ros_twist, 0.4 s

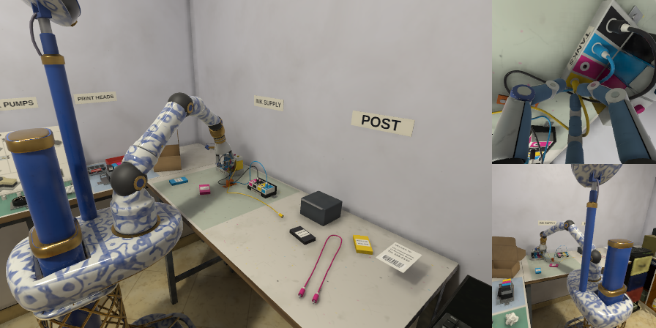R 626 275 60, 27 0 -96, 96 0 27, 15, tips 0 -21 146, 9 9 145, -9 8 145. Base. Camera -145 -893 602, 57 74 -36, 79 -61 0

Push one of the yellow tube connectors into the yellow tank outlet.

twist: {linear: {x: 0.003, y: 0.001, z: -0.017}, angular: {x: 0.00, y: 0.00, z: 0.00}}
gripper: {position: 0.000}
thumb: {thumb_x: 0.000, thumb_y: 0.000, thumb_z: 0.000}
index: {index_x: 0.000, index_y: 0.000, index_z: 0.000}
middle: {middle_x: 0.000, middle_y: 0.000, middle_z: 0.000}
cmd_vel: {linear: {x: 0.000, y: 0.000}, angular: {z: 0.000}}
